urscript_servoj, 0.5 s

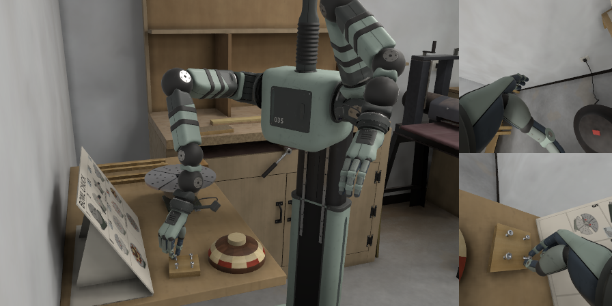R joints 103 8 35 95 27 25 -18, 537 -77 33, -3 -3 -100, 98 19 -3, 2, tips 13 28 104, 14 47 105, 5 37 60, -8 34 54. L joints 159 -13 -51 132 -41 -3 -12, 416 352 318, -1 1 -100, -98 -18 0, 81, tips 13 31 88, 18 -110 90, 4 -111 90, -11 -111 88. Torso joints 819. Base. Camera 1191 690 654, -71 -63 -32, -66 75 1
servoj([1.8038, 0.1417, 0.6067, 1.6517, 0.4682, 0.4332, -0.3137]) # right
rq_move(250) # right
set_thumb([0.013, 0.028, 0.104]) # right
set_index([0.014, 0.047, 0.105]) # right
set_middle([0.005, 0.037, 0.060]) # right
set_ring([-0.008, 0.034, 0.054]) # right
servoj([2.7706, -0.2284, -0.8876, 2.2957, -0.7199, -0.0607, -0.2071]) # left
rq_move(0) # left
set_thumb([0.013, 0.031, 0.088]) # left
set_index([0.018, -0.110, 0.090]) # left
set_middle([0.004, -0.111, 0.090]) # left
set_ring([-0.011, -0.111, 0.088]) # left
set_torso([0.819])
set_base([0.000, 0.000, 0.0000])

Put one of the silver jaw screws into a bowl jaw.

servoj([1.8360, 0.1556, 0.6095, 1.6782, 0.4766, 0.4233, -0.3103]) # right
rq_move(255) # right
set_thumb([0.013, 0.032, 0.103]) # right
set_index([0.014, 0.044, 0.104]) # right
set_middle([0.005, 0.037, 0.058]) # right
set_ring([-0.008, 0.035, 0.051]) # right
set_index([0.018, -0.111, 0.090]) # left
set_middle([0.004, -0.110, 0.091]) # left
set_base([0.000, 0.000, 0.0002])
